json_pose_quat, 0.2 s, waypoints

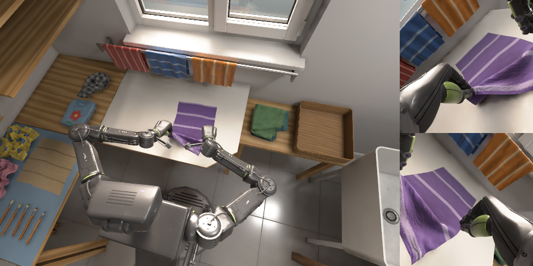R 483 -96 874, 14 4 -99, 95 26 15, 0, tips 13 40 125, 21 48 125, 4 50 126, -13 51 121, -28 53 109. L 461 110 871, 14 -3 -99, -98 16 -14, 0, tips 15 -43 124, 17 -55 126, 3 -51 126, -13 -47 121, -27 -49 109. Base. Camera 95 -231 1887, 36 16 -92, 25 -97 -7
{"right": {"position": [0.483, -0.096, 0.874], "rotation": [0.044, 0.605, 0.793, 0.061], "gripper": 0.000, "thumb": [0.013, 0.040, 0.125], "index": [0.021, 0.048, 0.125], "middle": [0.004, 0.050, 0.126], "ring": [-0.013, 0.051, 0.121], "little": [-0.028, 0.053, 0.109]}, "left": {"position": [0.461, 0.110, 0.871], "rotation": [0.044, -0.646, 0.760, -0.055], "gripper": 0.000, "thumb": [0.015, -0.043, 0.124], "index": [0.017, -0.055, 0.126], "middle": [0.003, -0.051, 0.126], "ring": [-0.013, -0.047, 0.121], "little": [-0.027, -0.049, 0.109]}, "base": [0.000, 0.000, 0.000]}

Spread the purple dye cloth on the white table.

{"right": {"position": [0.499, -0.095, 0.874], "rotation": [0.057, 0.605, 0.790, 0.081], "thumb": [0.016, 0.044, 0.124], "index": [0.021, 0.050, 0.125], "middle": [0.004, 0.050, 0.125]}, "left": {"position": [0.477, 0.110, 0.872], "rotation": [0.061, -0.645, 0.759, -0.072], "thumb": [0.018, -0.069, 0.112], "index": [0.020, -0.038, 0.120], "middle": [0.005, -0.042, 0.122], "ring": [-0.013, -0.048, 0.121], "little": [-0.027, -0.050, 0.109]}}
